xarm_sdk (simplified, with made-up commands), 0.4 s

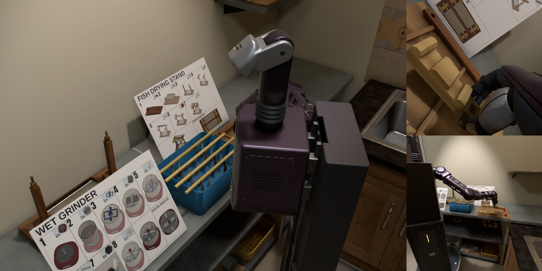R -3 -701 94, -13 -20 -97, 86 -52 0, 22, tips 13 22 104, 20 56 105, 5 56 105, -8 34 49, -18 33 44. Base. Camera 109 778 1079, 9 -80 -60, -99 -12 1
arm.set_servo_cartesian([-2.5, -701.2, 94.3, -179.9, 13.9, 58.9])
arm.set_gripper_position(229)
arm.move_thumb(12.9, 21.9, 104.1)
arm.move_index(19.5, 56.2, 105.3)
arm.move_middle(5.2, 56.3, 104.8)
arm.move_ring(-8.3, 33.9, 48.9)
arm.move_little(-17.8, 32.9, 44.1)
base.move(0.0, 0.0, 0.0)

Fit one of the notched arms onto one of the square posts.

arm.set_servo_cartesian([12.5, -688.1, 103.2, -178.4, 13.1, 58.0])
arm.set_gripper_position(74)
arm.move_thumb(13.6, 32.9, 101.5)
arm.move_index(18.8, 50.2, 103.9)
arm.move_middle(5.0, 51.5, 103.0)
arm.move_ring(-8.3, 34.4, 48.1)
arm.move_little(-17.8, 33.9, 43.3)
base.move(0.2, 0.2, 0.0)
